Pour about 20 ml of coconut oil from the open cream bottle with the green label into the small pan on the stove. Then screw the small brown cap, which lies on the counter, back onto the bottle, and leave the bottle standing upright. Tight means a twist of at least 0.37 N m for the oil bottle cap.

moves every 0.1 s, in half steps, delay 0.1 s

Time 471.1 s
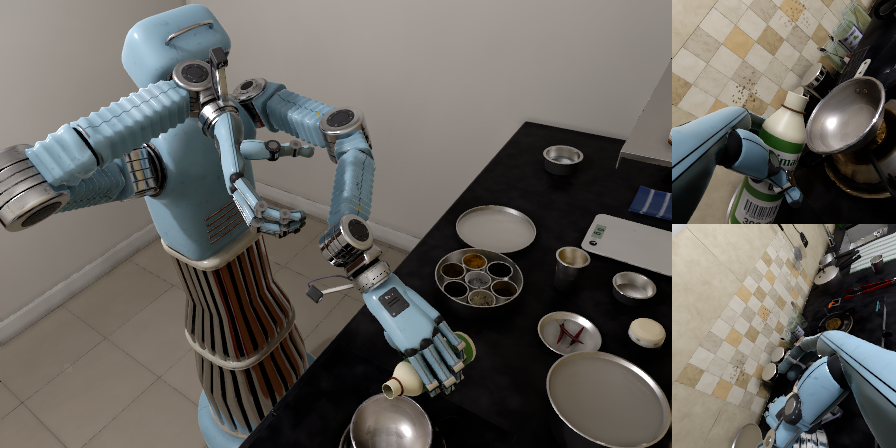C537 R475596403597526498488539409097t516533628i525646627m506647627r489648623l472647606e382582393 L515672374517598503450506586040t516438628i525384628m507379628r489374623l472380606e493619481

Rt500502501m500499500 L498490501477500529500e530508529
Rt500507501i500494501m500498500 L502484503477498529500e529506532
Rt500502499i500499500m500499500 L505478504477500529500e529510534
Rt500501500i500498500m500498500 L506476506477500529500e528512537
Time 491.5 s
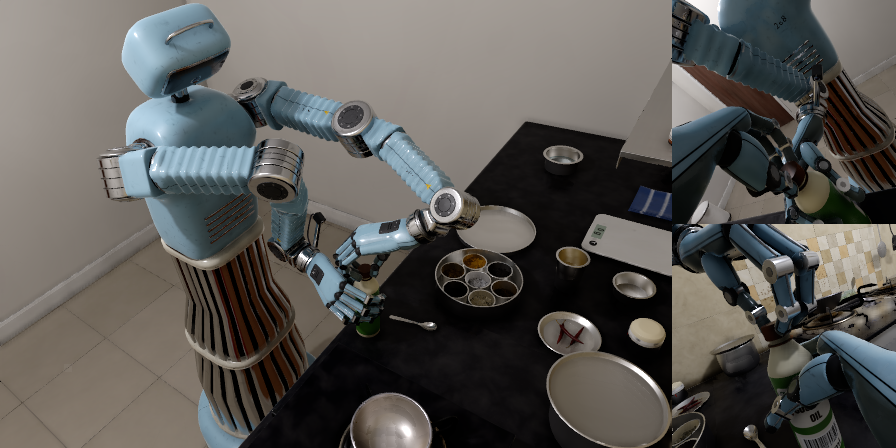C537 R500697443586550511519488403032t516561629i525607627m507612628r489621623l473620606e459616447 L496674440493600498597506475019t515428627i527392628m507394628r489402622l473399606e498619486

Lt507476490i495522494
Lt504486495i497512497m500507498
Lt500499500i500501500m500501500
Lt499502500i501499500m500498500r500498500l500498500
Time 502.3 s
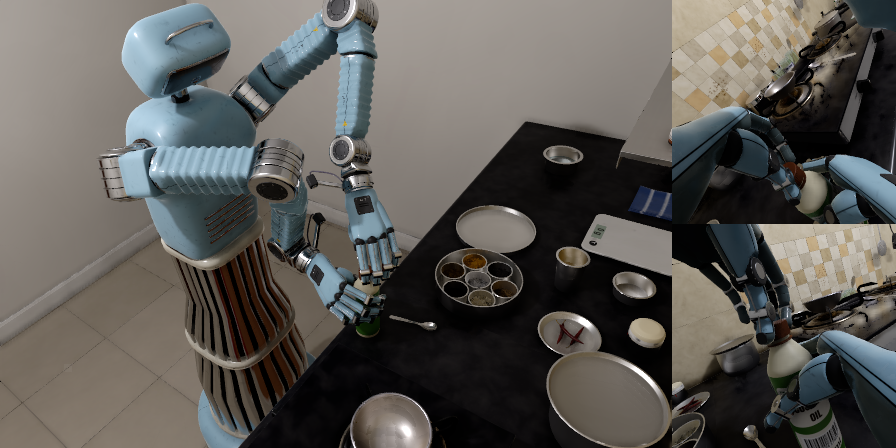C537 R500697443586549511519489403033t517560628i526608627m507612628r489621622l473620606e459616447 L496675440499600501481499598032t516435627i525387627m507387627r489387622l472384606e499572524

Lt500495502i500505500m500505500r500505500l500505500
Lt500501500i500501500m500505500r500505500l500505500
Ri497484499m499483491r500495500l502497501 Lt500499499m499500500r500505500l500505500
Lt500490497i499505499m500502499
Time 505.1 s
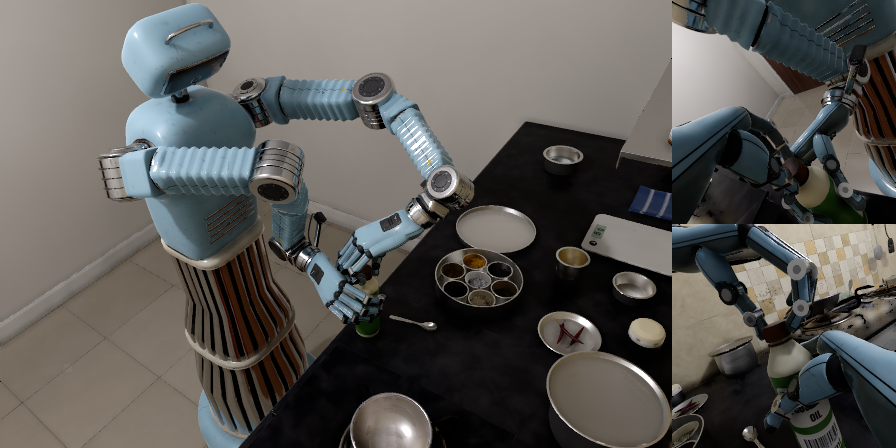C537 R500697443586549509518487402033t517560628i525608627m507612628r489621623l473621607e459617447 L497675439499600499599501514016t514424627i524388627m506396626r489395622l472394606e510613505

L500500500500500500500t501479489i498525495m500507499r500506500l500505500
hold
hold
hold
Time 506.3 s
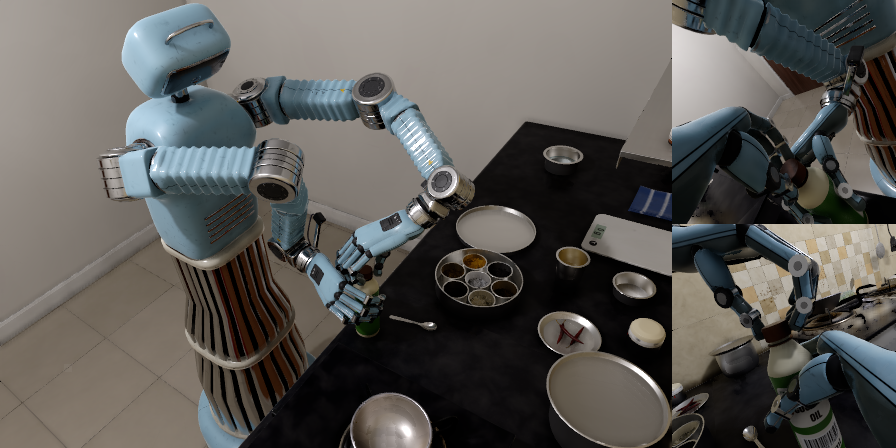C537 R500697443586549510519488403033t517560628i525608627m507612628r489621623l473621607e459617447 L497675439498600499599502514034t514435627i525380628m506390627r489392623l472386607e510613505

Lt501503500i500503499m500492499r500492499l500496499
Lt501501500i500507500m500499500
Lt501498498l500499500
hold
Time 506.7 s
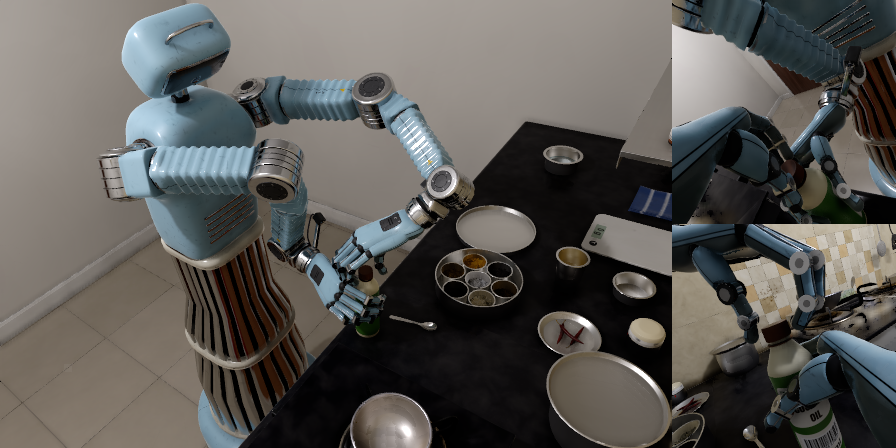C537 R500697442586550511519489403033t517560628i525608627m507612628r489621623l473621607e459616447 L497675439499600499599501514045t515442628i524381627m506380627r489381622l472378606e510613505

Lm500501500
hold
hold
hold
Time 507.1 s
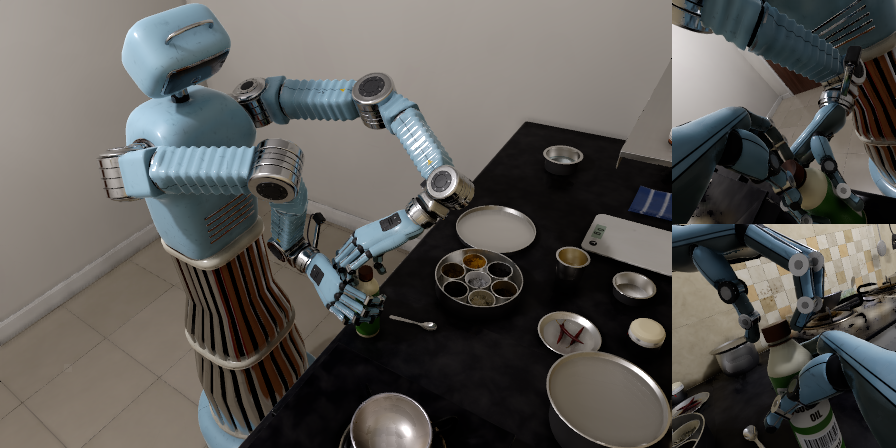C537 R500697442586550511519489403033t517560628i525608627m507612628r489621623l473621607e459616447 L497675439499600499599501514043t516440627i524382627m506381627r489381622l472378606e510613505

Ri499485500l500498500
hold
L500500500500498500500
L499500503503478501500
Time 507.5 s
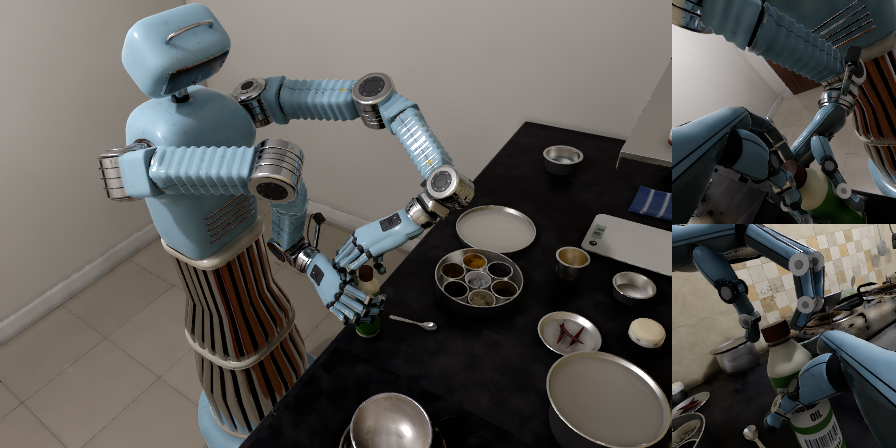C537 R500697443586549511519489403033t517560628i526608628m507612628r489621623l473621606e459616447 L497675439499600499599501514043t516440627i524382627m506381627r489381622l472378606e510613506

L500500509504450500500
L503500510502434499500
L500498504500428500500
L498498501500428500500
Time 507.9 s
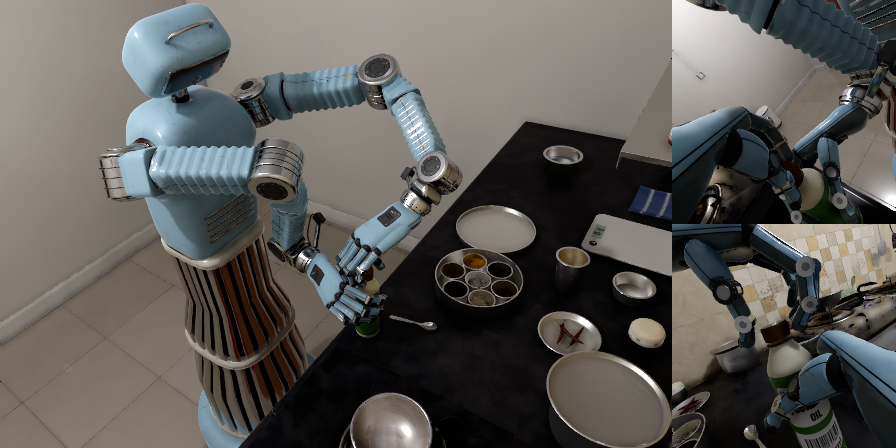C537 R501697443586549511519489403033t517560628i526608628m507612628r489621623l473621606e459616446 L497675440500600502586500550043t516440627i525382627m506381627r489381622l472378606e514608519

L500498500498430501500
L501498502498452501500
hold
L499498498
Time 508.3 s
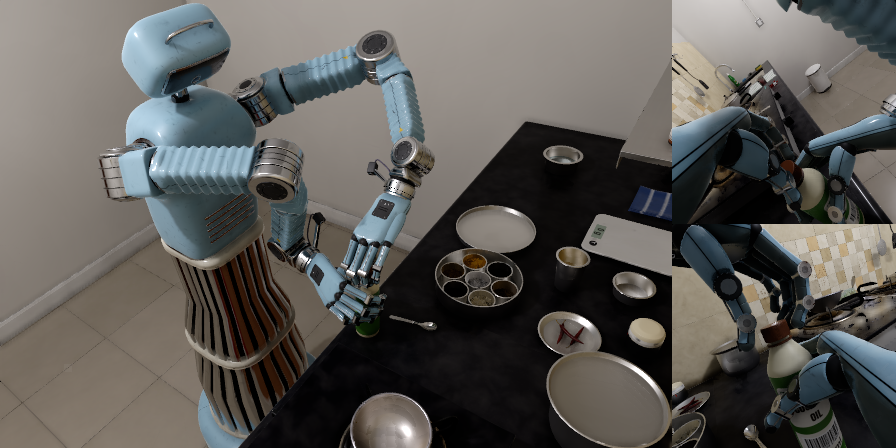C537 R500697443586549511519489403033t517560628i526608628m507612628r489621623l473621606e459616446 L497675441499600501559500581043t516440627i525382627m506381627r489381622l472378606e514600535

hold
Lt500496500i500503500m500503500r500504500l500504500
L503502496t500495499i500505500m500505500r500505500l500505500
L501502493498498501500m500505500l500505500
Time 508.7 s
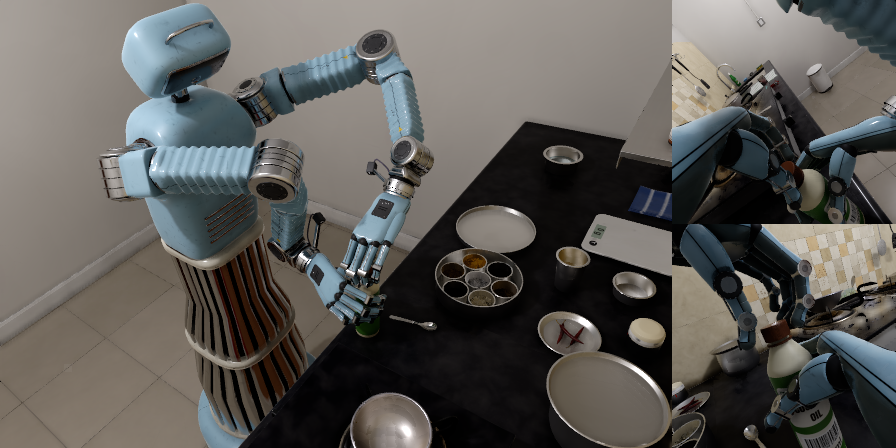C537 R500697443586549511519489403033t517560628i526608628m507612628r489621623l473621606e459616446 L497675441499600501559500581040t516439627i524383627m506383627r489383622l472380606e514600536

L499500494t500496499i500505500m500505500r500505500l500505500
Lt500495501i500505500m500505500r500505500l500505500
Lt500496502i500505500m500505500r500505500l500505500
Lt500501500i500505500m500505500r500505500l500505500
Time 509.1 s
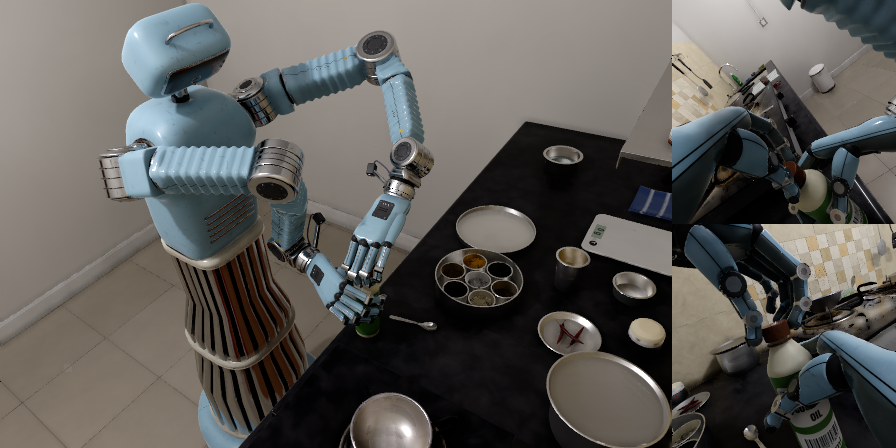C537 R500697443586549511519489403033t517560628i526608628m507612628r489621623l473621606e459616446 L497675440498600500558501581027t516433627i525389627m506389627r489389622l472387606e514600535

Lt500502499i500499500m500505500r500505500l500505500
Li500499500m500505500r500505500l500505500
Lt500498499i500500499m500499500
Lt501490499i500505499m500501499
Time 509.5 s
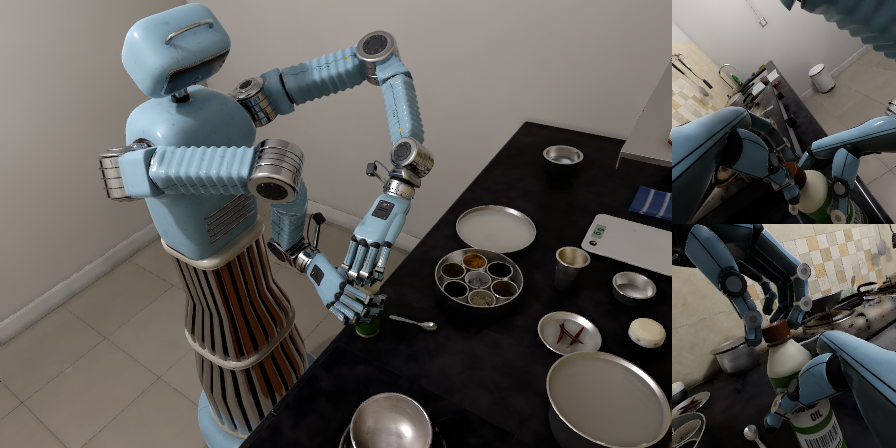C537 R500697443586549511519489403033t517560628i526608628m507612628r489621623l473621606e459616446 L497675440498600500558501581027t516435627i525389628m506394627r489395622l472393606e514600535

Lt501482497i499510498m500503498
L502500499500502500500t501481496i499511498m500506498
L501500497500518500500t501484497
L501500497500538500500i499512498m500507498
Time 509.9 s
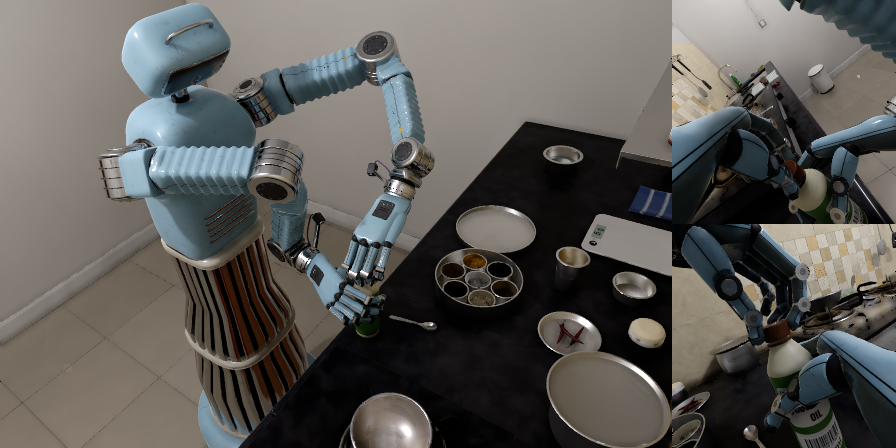C537 R500697443586549512519489403033t517560628i526608628m507612628r489621623l473621606e459616446 L497675440498600500560501580021t516428628i525390627m506392627r489396622l472394606e514601535

L499500498500546500500t501485495i498513497m500508498
L497500499500546500500i498514497
L497500499500542500500
L498500501500536500500t498482494i499516497
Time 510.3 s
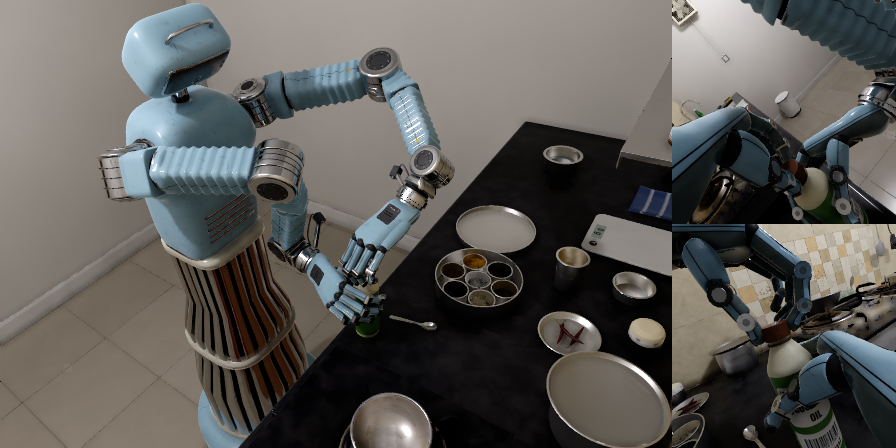C537 R500697443586549510518489402033t517560628i526608628m507612628r489621623l473621606e459617447 L497675439498600499585502553020t519428628i524390627m506395627r489396622l472394606e515608524

L498500501501524502500t497480492i499517496
hold
L497500502502504499500i499518496
Lt495480493
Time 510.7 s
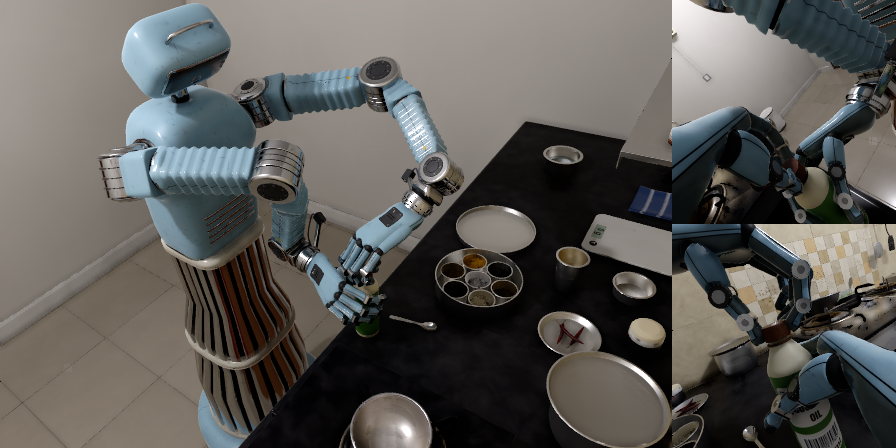C537 R500697443587549510518488402033t517560628i526608628m507612628r489621623l473621606e459617447 L497675439498600499589502545019t520428628i524389627m506395627r489396622l472394606e514610520

L500500500500500500500
hold
L500500500
hold
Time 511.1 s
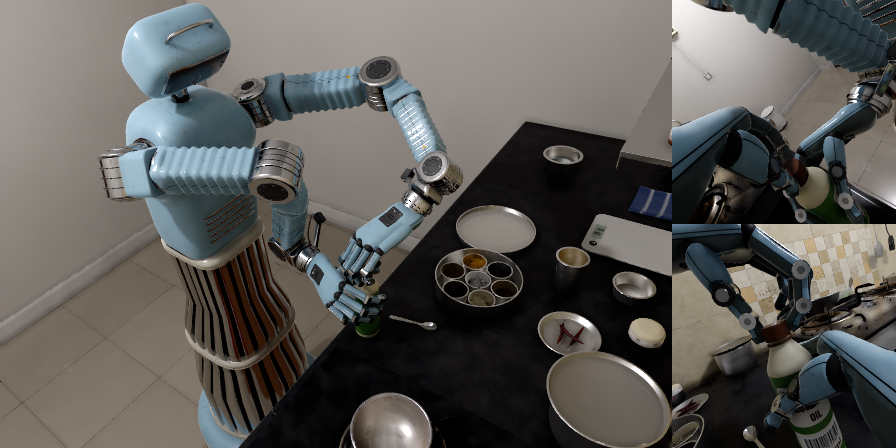C537 R500697443587549510518488402033t517560628i526608628m507612628r489621623l473621606e459617447 L497675439498600499589502546018t516427628i524389627m506396627r489396622l472394606e514610520

L500500500500500500500
L500500500
hold
hold
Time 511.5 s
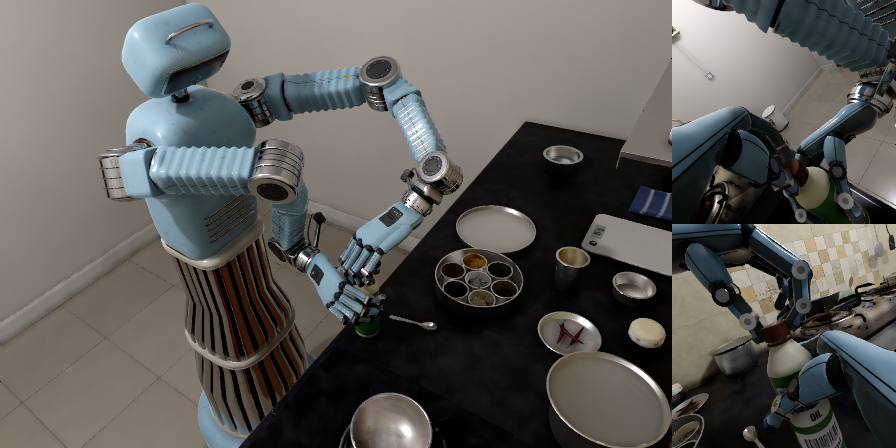C537 R500697443587549510518488402033t517560628i526608628m507612628r489621623l473621606e459617447 L497675439498600499588503547018t516427628i524389627m506396627r489396622l472394606e514610521

hold
L498500501502504499500t499490496i499510498m500503499
L497498504t500499500i500501500m500501500
L497498504502500499500t500501500i500498500m500498500r500498500l500498500
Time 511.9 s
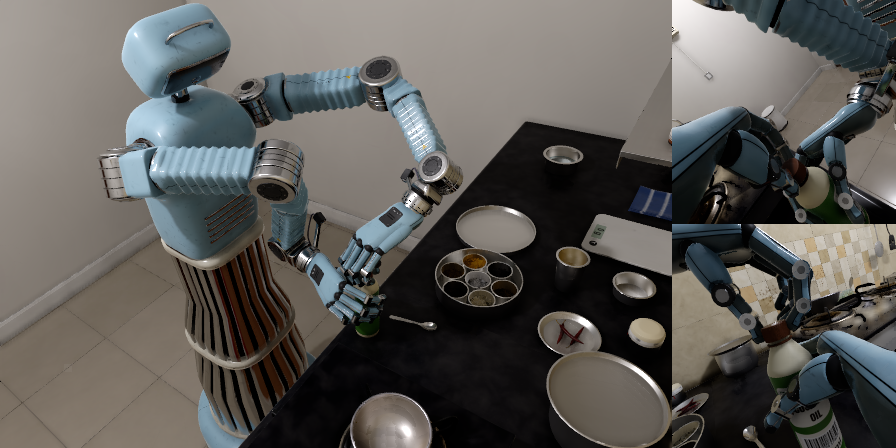C537 R500697443587549510518488402033t517560628i526608628m507612628r489621623l473621606e459617447 L497675439498600499589502546018t516427628i524389627m506396627r489396622l472394606e514610520

L497498504502496499500t500505500i500496500m500495500r500495500l500495500
L498496501502494499500t500507501i500491500m500490500r500490500l500490500
L497490499500492500500t501522499i500477500m500482501r500485501l501484500
Ri497484499r501496500l501497501 L499476498500488500500t501522498i501481500m500477500r500484501l500480500
